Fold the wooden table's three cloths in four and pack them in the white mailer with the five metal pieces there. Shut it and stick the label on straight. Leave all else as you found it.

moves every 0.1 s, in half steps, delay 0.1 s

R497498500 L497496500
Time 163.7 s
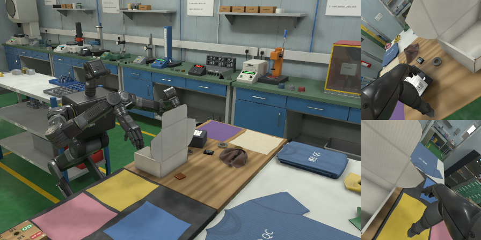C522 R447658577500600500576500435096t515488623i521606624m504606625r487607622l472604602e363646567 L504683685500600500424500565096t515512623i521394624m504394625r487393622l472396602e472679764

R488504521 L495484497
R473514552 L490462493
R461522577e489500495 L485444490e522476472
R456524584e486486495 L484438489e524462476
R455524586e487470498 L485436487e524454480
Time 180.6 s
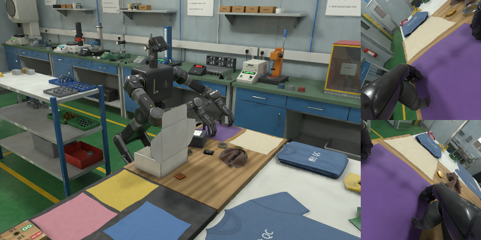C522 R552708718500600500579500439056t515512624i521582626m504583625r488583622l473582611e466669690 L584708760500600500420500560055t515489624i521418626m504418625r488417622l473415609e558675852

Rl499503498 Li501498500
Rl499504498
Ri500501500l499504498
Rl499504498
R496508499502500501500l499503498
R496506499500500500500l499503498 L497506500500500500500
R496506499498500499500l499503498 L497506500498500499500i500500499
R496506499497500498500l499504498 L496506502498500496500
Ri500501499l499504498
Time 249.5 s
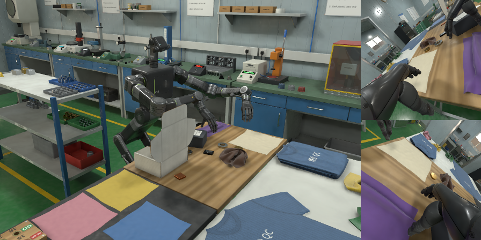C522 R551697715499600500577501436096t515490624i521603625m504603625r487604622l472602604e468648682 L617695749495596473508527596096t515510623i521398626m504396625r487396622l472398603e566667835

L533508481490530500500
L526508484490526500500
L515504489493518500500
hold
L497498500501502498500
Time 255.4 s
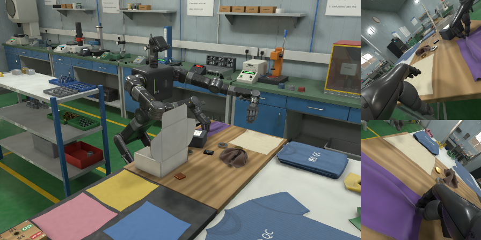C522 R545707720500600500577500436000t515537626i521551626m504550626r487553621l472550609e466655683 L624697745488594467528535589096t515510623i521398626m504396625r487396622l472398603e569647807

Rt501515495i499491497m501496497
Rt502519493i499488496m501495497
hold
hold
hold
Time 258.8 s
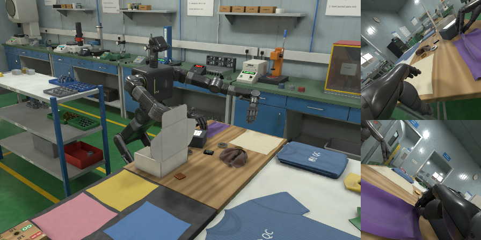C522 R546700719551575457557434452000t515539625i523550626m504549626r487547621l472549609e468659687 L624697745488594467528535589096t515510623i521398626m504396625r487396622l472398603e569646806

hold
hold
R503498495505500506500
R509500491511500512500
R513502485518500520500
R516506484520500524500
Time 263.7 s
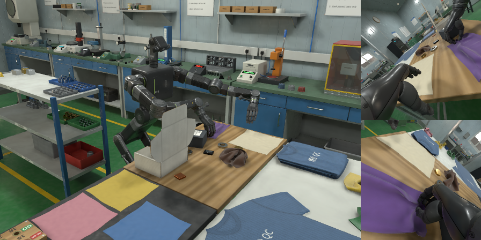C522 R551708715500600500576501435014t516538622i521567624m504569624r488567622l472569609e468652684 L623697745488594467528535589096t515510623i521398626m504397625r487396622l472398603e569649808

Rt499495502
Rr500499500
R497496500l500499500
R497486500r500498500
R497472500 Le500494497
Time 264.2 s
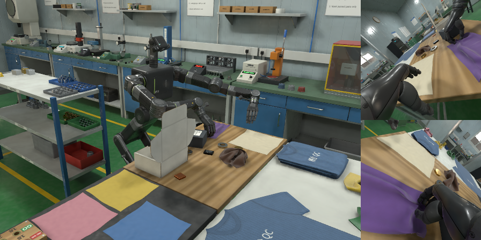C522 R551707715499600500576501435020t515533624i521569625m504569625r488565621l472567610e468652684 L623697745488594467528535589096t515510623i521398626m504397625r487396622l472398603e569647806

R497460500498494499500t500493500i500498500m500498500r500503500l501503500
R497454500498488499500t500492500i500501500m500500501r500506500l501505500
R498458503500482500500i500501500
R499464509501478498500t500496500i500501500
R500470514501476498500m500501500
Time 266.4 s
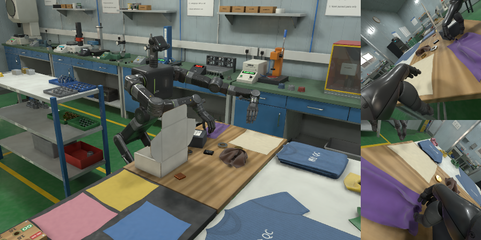C522 R550702715501600500585499447030t515524624i521569625m504570626r488570622l473572610e465648680 L624697745488594467528535589096t515510623i521398626m504397625r487396622l472398603e569646806

R496526499
R497518500
R498508499
hold
hold
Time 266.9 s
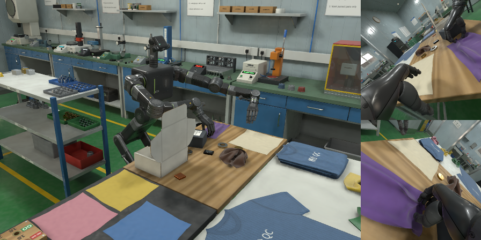C522 R550707715500600499585499447030t515524624i521569625m504570626r488570622l473572610e464651681 L623697745488594467528535589096t515510623i521398626m504397625r487396622l472398603e569646806

R497498500
hold
R497502500
R497506500
R497510500
R498508499
R497508500
hold
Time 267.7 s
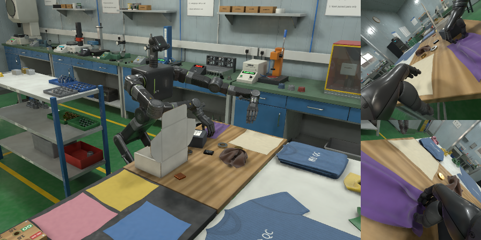C522 R550708715501600499585499447030t515524624i521569625m504569625r488570622l473572610e464652681 L623697745488594467528535589096t515510623i521398626m504397625r487396622l472398603e569646806

R497506500
Ri500501500
hold
R496504499t501501501
Ri500501501
Ri500501501
Rt501501500
Ri500501500
Rm499501500
Rt501499499i500503500m499503500r500501500l500502500
R498504499t501493499i500509500m499509500r500507500l500507500
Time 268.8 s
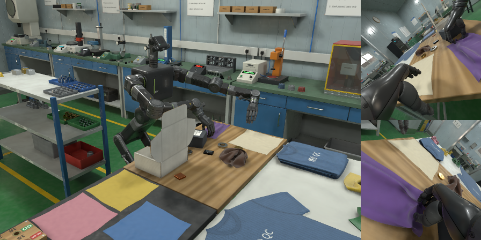C522 R550708715501600499585499447030t515524625i521569626m504569625r488570622l473572610e464652681 L623697745488594467528535589096t515510623i521398626m504397625r487396622l472398603e569646806

R501504498t501485499i500517499m500516500r500512500l500512500
R502504497t501483500i500518499m500517500r500511500l500511500
R503504495t500485500i500515499m501515500
R503504495t500490500i500508500
R502504497i500500501
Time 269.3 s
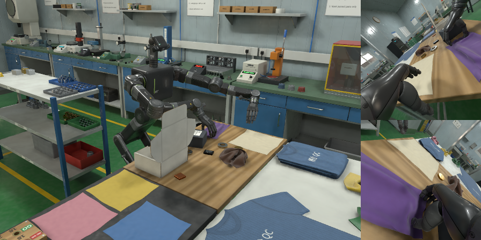C522 R551708714501600499585499447064t516509624i521589624m504587624r488582622l473585610e465652681 L623697745488594467528535589096t515510623i521398626m504397625r487396622l472398603e569646806

R502504497t500500501r500499500l500499500
R502504497t500510501i500493501m500499501l500498500
R503504495t500517499i500491500m500496501
R502504494t501519498i500491499m500495500
Rt501515498m500496500r500499500
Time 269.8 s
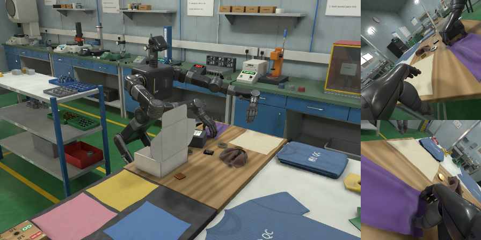C522 R552708713501600499585499447052t515517624i521582626m504585625r488582622l473583610e465652682 L623697745488594467528535589096t515510623i521398626m504397625r487396622l472398603e569646806

R498504496i500495500m500495500r500495500l500496500
Rt500501500m500495500r500494500l500495500
Rt500498501m500496501r500494500l500494500
Ri500499500m500497501r500496500
Rt499497501r500497500l500497500
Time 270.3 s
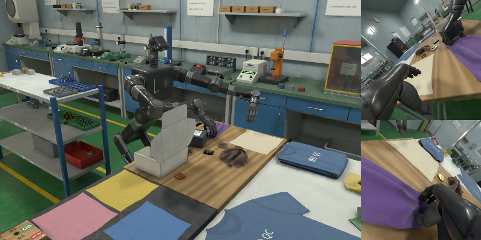C522 R553708713501600499585499447036t516526623i521576625m504579625r488575622l473577610e465652682 L623697745488594467528535589096t515510623i521398626m504397625r487396622l472398603e569646806

R497498500500500500500m500498500r500497500l500498500 L494496501
R497484500502498501500l500498500
R496464499502496501500
R497450498502488501500t500499500
R496452499502480501500t500492500i500502500m500501500r500507500l500506500
R498460503500472500500t500488500i500506500m500505500r500510500l500511500
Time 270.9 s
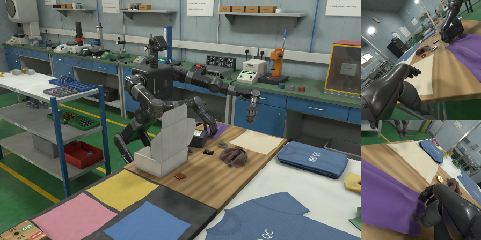C522 R552703713500600500586500450038t515524624i521576625m504577625r488572622l472574610e465649680 L623697745488594467528535589096t515510623i521398626m504397625r487396622l472398603e569646806

R499468509500468500500i500506500r500510500
R501474513500466500500
R501476516500464500500e494480491
R502480521500464500500e497482493 Le498500499
R503484524501464498500e500486497 L494498501
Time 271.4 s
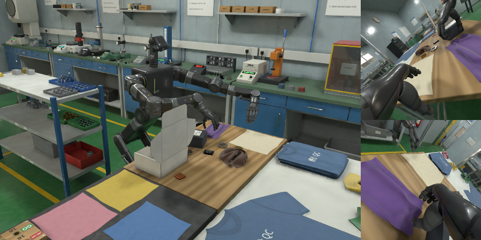C522 R553695715500600500597500477055t515512624i521582625m504582625r488583622l472585610e462644677 L623697745488594467528535589096t515510623i521398626m504397625r487396622l472398603e569648807

R502488528501466498500
R502492528500466500500
R504492529500470500500
R504494525500476500500
R500496517501486498500
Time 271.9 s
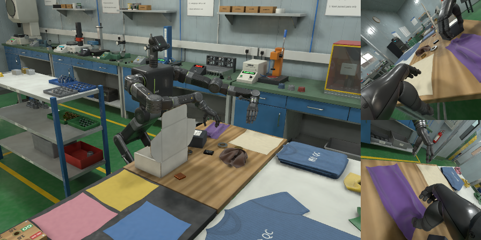C522 R554693722500600500600500502055t515512624i521582625m504582625r488583622l472585610e463642678 L623697745488594467528535589096t515510623i521398626m504397625r487396622l472398603e569647807

hold
hold
hold
hold
R501498506500492500500t500505500i500496500m500497500r500496500l500498500
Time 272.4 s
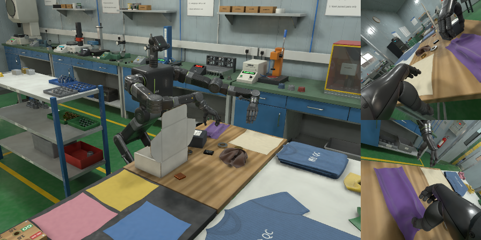C522 R555693724501600500600499508055t515512624i521582625m504582625r488583622l472585610e464643678 L623697745488594467528535589096t515510623i521398626m504397625r487396622l472398603e569647807

R503498509500484500500t500506500i500495500m500491500r500495500l500492500
R506498516500474500500i500495500m500491500r500495500l500490500
R506498516500470500500t500504500i500495500m500496500r500495500l500497499
R507500517500468500500t500504500i500495500m500497500r500495500l500497499
R507502517500468500500
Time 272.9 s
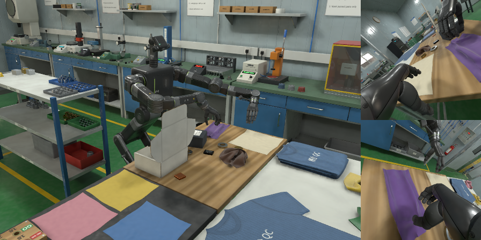C522 R556693727500600500597500525042t515518624i521576625m504574625r488576622l472577609e465643679 L623697745488594467528535589096t515510623i521398626m504397625r487396622l472398603e569647807

R506502519500466500500t500499500i500501500m500501500r500497500
R505502518500466500500t500503500i500498500m500499500
R504504515500466500500t500500501i500499500
R504506515500466500500t500502500m500499500
R505506513500466500500t500508499i500496500m500498500
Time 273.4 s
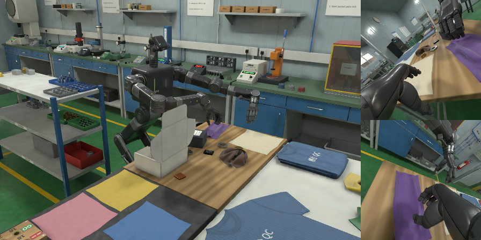C522 R558694731500600500586500551036t515520624i521572625m504572625r488573622l472575609e468644682 L623697745488594467528535589096t515510623i521398626m504397625r487396622l472398603e569647807

R504504515500466500500t500501500i501500500m500500501e519506518
R504506515500466500500i500501500e521508519
R502508514500466500500i500502500m500501500e521510522 Le501492496
R502512511500466500500e522516525
R502514511500466500500e522516528
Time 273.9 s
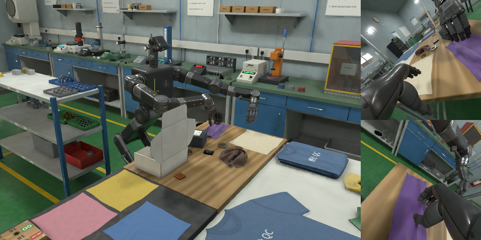C522 R560696734499600500568501573035t515522624i521572625m504572625r488573622l472575609e473646686 L624697745488594467528535590096t515510623i521398626m504397625r487396622l472398603e569648807

R502526511500468500500e524520529
R502536511500468500500 Le501496498
R500540507500472500500
R499530504500478500500
R498518503
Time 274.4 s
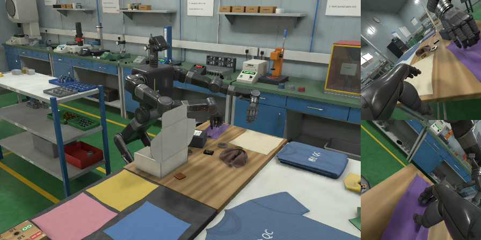C522 R561704736499600500547501588035t515522624i521572625m504572625r488573622l472575609e478651693 L624697745488594467528535589096t515510623i521398626m504397625r487396622l472398603e569646806

hold
R497498500
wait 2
R498500499
R498508499
R497512500
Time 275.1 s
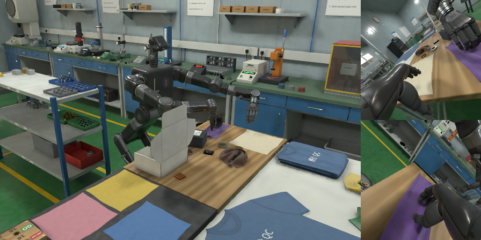C522 R561706737499600500545501589035t515522624i521572625m504572625r488573622l472575609e479652694 L623697745488594467528535589096t515510623i521398626m504397625r487396622l472398603e569646806

R497512500
R497508500
R496508499
R496508499
hold
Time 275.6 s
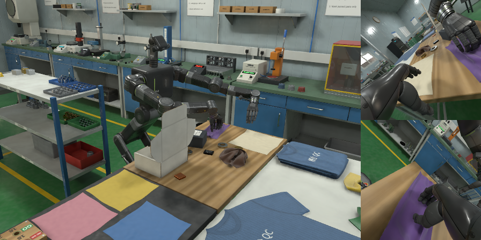C522 R561708737499600500545501589035t515521624i521572625m504572625r488573622l472575609e479653695 L623697745488594467528535589096t515510623i521398626m504397625r487396622l472398603e569646806

hold
Rm499500501
R496506499
Ri500501501
Rm500501501
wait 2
Rt500503500i500497500m500498500r500497500l500496500
Rt500505500i500494500m500495500r500495500l500494500
Ri500494500r500495500
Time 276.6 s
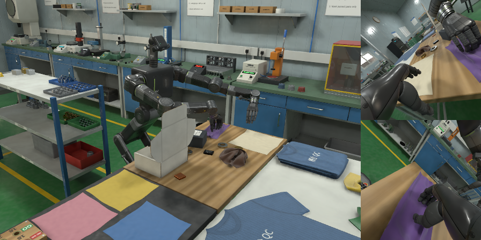C522 R561708737500600500545500589034t515522624i521571626m504571625r488571622l472573609e479654695 L623697745488594467528535589096t515510623i521398626m504397625r487396622l472398603e569646806

Rt500505500i500494500m500495500r500495500l500495500
Rt500505500i500494500m500495500r500495500l500495500
R497506498t500505500i500494500m500495500r500495500l500495500
Rt500505500i500493500m500495500r500495500l500495500
Rt500505500i500493500m500495500r500495500l500496500
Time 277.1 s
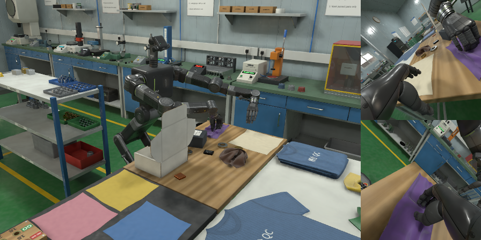C522 R561708737500600500545500589019t515528625i521562626m504563625r488563622l472565609e479653695 L623697745488594467528535589096t515510623i521398626m504397625r487396622l472398603e569646806

Rt500505500i500493500m500495500r500495500l500496500
R494506498t500506500i500493500m500495500r500495500l500496500
Rt500506500i500493499m500495500r500495500l501496500
Rt500506499i500492498m500495500r500495500l501496500
Rt500507499m500495500r500495500l500496500
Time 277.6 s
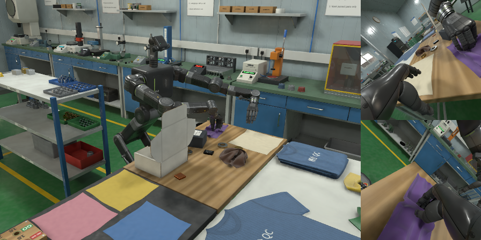C522 R561707737499600500545500589005t515534625i521553626m504555625r488556622l472559609e479653695 L623697745488594467528535589096t515510623i521398626m504397625r487396622l472398603e569646806

R496506499t500503500m500495500r500494500l500496500
Rm500494500r500494500l500496500
Rt500503499i500496499m500494499l500496500
Rt501511497m500497499l500494500
Rt502523492i499490496m501495497
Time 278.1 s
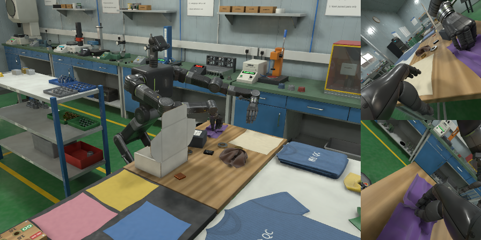C522 R561707737499600500545501589002t515533626i521550626m504550626r488548622l472553609e479653695 L623697745488594467528535589096t515510623i521398626m504397625r487396622l472398603e569646806

Rt504533486i498485493m501493495
Rt504534485i498484493m501492495
hold
hold
R496504499
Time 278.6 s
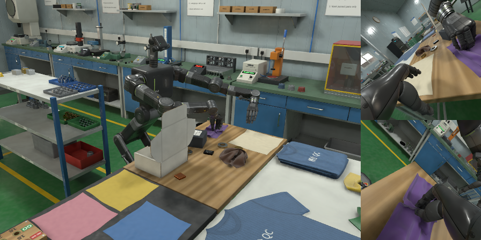C522 R561707737499600500545501589000t515535625i521549625m504551626r488547622l472548609e479653695 L623697745488594467528535589096t515510623i521398626m504397625r487396622l472398603e569646806

R497498500
R497496500
R496494499
R496488499
R496480499
R496472499
